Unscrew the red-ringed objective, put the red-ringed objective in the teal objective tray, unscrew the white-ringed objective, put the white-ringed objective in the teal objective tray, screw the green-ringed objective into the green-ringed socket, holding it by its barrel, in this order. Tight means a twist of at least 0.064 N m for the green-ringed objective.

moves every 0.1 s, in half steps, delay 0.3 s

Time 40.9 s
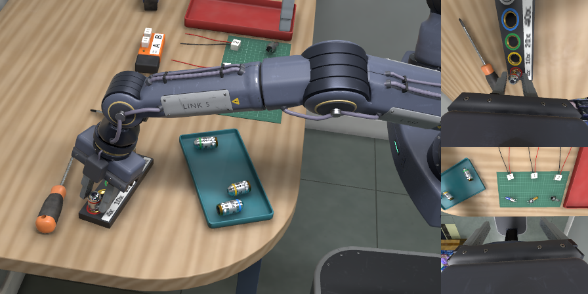C541 R541682559500600500506500600110e606598596 L459728471474597499577520440032e549650462

hold
hold
L502498500500500502494
hold
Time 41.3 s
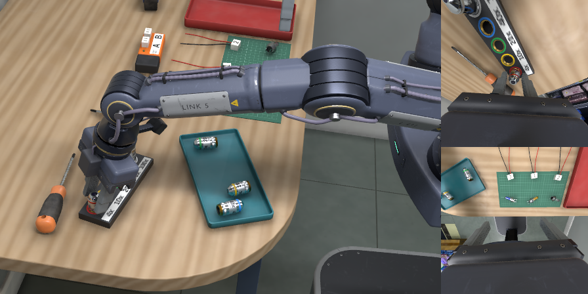C541 R541682559500600500506500600110e606598596 L459729471475597499556514419029e549651462

L502498500500500500500
hold
L502498500500500500494
hold
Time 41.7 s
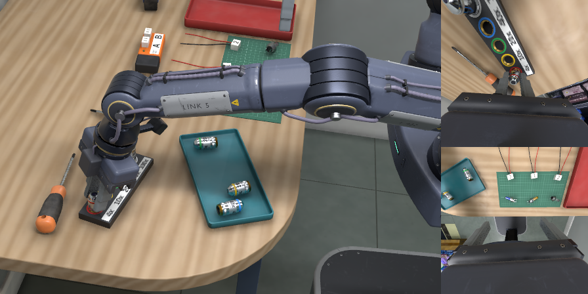C541 R541682559500600500506500600110e606598596 L459729471474597499556514418024e549651462

L502498500502492500500
L502498500512456502500e501504496
L502498500524418504500
L502498500530400505500
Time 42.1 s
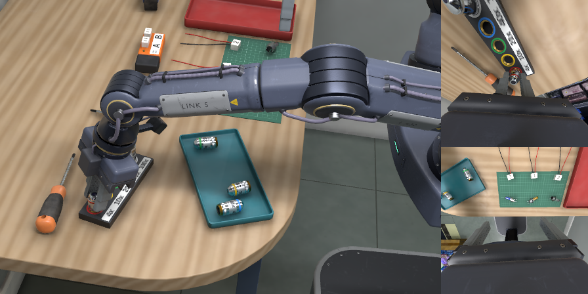C541 R541682559500600500506500600110e606598596 L459729471475597498556513418024e549651462

L502500500530398503500
L502500500530396503500
L502502500528396505500
L502502500528394505500
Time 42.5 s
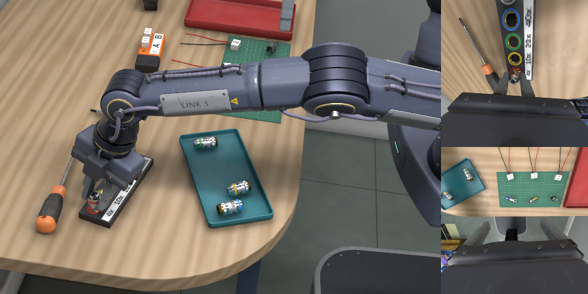C541 R541682559500600500506500600110e606598596 L459728471475597498592523467024e549650463

L502500500528396503504
L504500501528396503500
L504500501526394503500
L504502501526396503500
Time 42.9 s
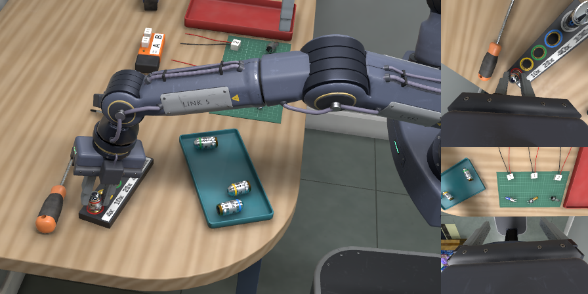C541 R541682559500600500506500600110e606598596 L459728471474597499590524537025e549649465

L504502501526404501504
L504498501516440501500
L504494501
L503490505500498500504
